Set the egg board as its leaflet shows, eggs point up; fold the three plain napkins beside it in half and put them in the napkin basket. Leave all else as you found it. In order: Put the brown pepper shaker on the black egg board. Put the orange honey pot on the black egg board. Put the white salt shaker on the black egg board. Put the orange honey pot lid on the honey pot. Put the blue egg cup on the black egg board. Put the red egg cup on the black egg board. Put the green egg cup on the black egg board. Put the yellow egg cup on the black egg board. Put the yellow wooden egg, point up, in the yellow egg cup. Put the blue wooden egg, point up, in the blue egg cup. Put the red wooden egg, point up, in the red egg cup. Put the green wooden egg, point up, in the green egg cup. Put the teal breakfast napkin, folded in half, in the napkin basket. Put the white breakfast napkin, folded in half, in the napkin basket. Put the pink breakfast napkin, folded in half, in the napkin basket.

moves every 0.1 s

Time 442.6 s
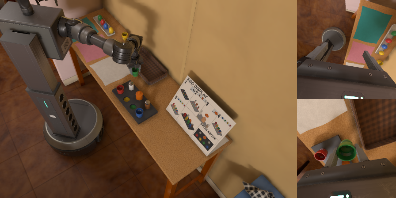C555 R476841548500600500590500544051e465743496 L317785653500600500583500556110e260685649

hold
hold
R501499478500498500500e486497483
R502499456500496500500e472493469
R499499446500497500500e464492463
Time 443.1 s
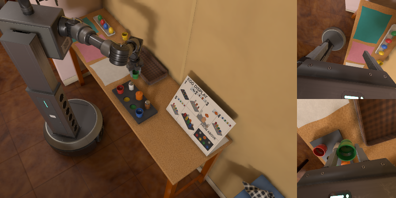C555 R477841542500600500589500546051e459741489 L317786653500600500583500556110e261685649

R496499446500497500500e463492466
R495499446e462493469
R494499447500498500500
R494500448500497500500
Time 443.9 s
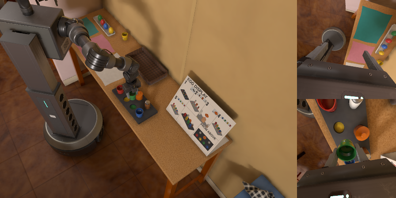C555 R473843496500600500585500553051e435730473 L316785653500600500583500557110e260685649

R499520484e509501505
R500522492e513507506
R501520496e509510503
R500514498e505509501
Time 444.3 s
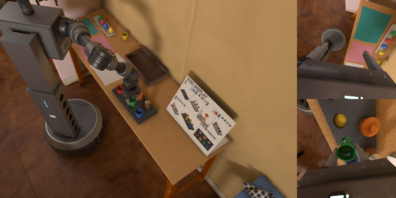C555 R473850491499600500585500553051e439732475 L317785653500600500583500556110e260685649

R499508499
R499503500
hold
hold
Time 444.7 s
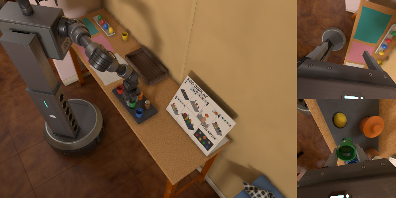C555 R473854490500600500585500553051e440734475 L317785653500600500583500556110e260685649

hold
hold
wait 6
R500500500
R501500501
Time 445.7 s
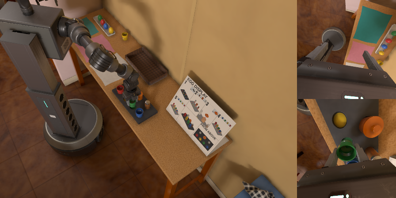C555 R473854490500600500585500553051e440734475 L317785653500600500583500556110e260685649

hold
hold
hold
R500500499
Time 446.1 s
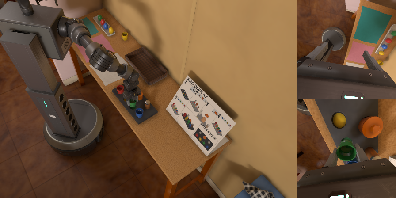C555 R474854491500600500585500553051e440734475 L317785653500600500583500556110e260685649

R501501499
R501503500
R501505500
R500505500
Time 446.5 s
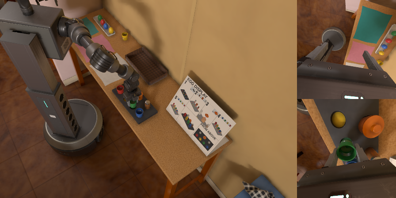C555 R474856490500600500585500553051e441735475 L317785653500600500583500556110e260685649

R500505500
R500505500
R500505500
R500505500
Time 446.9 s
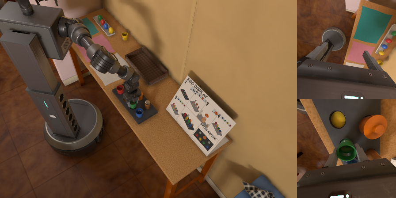C555 R474858491500600500585500553051e441737475 L317785653500600500583500556110e260685649

R500505500
R499505500
R499505500
R500505500
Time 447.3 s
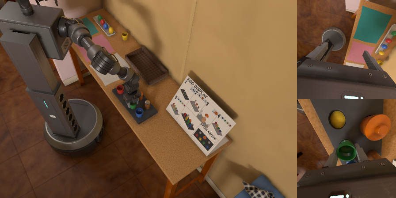C555 R474860491500600500585500553051e442739475 L317785653500600500583500556110e260685649

R500505500
R500505500
R500504500
R500500500
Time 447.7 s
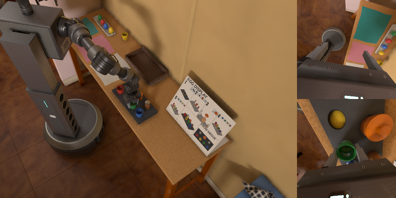C555 R474861491500600500585500553051e442741475 L316786653500600500583500556110e260685649

hold
hold
hold
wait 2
R500500500500500500514
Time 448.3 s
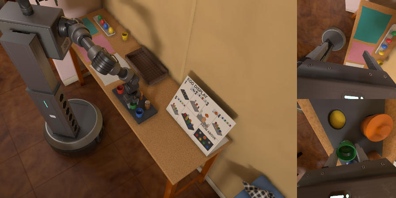C555 R474861490500600500585500553051e442740475 L317786653500600500583500556110e260685649

hold
hold
hold
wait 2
R500494500
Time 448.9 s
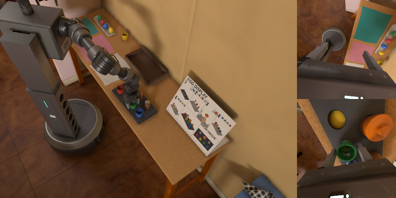C555 R474861491500600500585500553065e442740475 L317785653500600500583500556110e260685649

R500486500
R500475500
R499466503500500500503
R500466512500501500500
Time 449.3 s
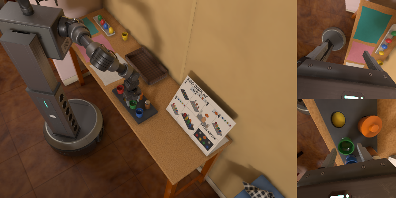C555 R474852491500600500585500553065e440732476 L317785653500600500583500556110e261685649

R502471523500503500500e505476510
R504483537500505500500e514485514
R505494549500506500500
R505499554500507500500
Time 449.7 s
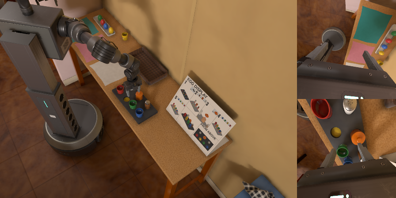C555 R475843506500600500588500548068e446725481 L316786653500600500583500557110e260685649

R505499554500507500500
R505499553501507500500
R505499554501507500503e528511524
R504499554500507500500e529513527
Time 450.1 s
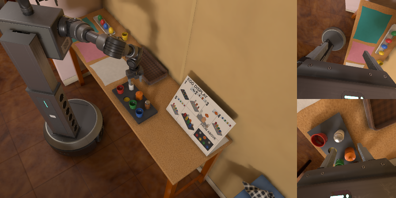C555 R477843529500600500592500538068e458728491 L317785653500600500583500556110e260685649

R503499555500507500500e529514530
R500500554501508500500
R496500554503508500500
R492501554504509500500
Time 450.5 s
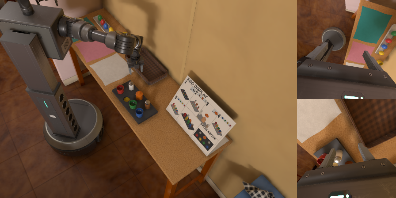C555 R478843549500600501596499529071e469734505 L317786653500600500583500556110e261685649

R489501553504509501500
R487501555505509501500
R487502554505509500500
R487502554505509500500
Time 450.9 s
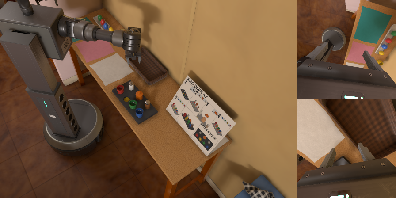C555 R472844575500600508599499514071e477741519 L317785653500600500583500556110e260685649

R488502554505509500500
R487501554505509501500
R487501554504509501500
R488501553504509500500
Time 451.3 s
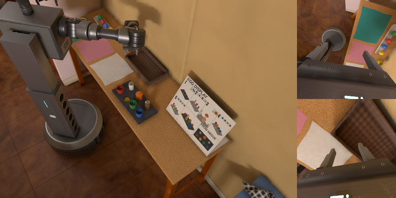C555 R467844598501599514600499500071e483750536 L317785653500600500583500556110e261685649

R489502550505509500500
R493501532503506500500
hold
R499499500
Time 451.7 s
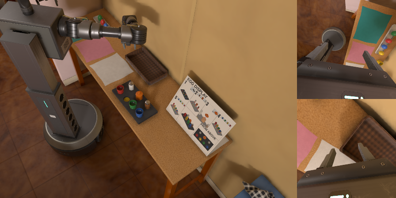C555 R464845613502598518600499491071e484755548 L317786653500600500583500556110e261685649

hold
R499500503501500500500
R495502522502504500500
R490503543503507500500e500512539
